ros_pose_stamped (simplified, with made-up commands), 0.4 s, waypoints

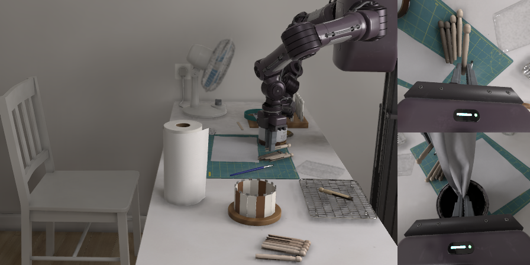R 345 -62 59, 32 63 -71, 89 -45 0, 3. L 358 166 65, 0 0 -100, -56 83 0, 11. Base. Camera 441 1961 687, 9 -95 -31, -100 -9 0
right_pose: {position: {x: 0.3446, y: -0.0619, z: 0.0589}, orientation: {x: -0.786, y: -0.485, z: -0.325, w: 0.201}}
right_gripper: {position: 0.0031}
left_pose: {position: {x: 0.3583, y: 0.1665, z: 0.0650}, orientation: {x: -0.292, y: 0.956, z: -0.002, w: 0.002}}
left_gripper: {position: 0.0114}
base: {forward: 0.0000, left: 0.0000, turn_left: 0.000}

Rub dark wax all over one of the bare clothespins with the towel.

right_pose: {position: {x: 0.3427, y: -0.0624, z: 0.0553}, orientation: {x: -0.788, y: -0.486, z: -0.322, w: 0.199}}
right_gripper: {position: 0.0050}
left_pose: {position: {x: 0.3590, y: 0.1664, z: 0.0668}, orientation: {x: -0.292, y: 0.956, z: -0.001, w: 0.001}}
left_gripper: {position: 0.0002}
base: {forward: 0.0000, left: -0.0001, turn_left: 0.000}
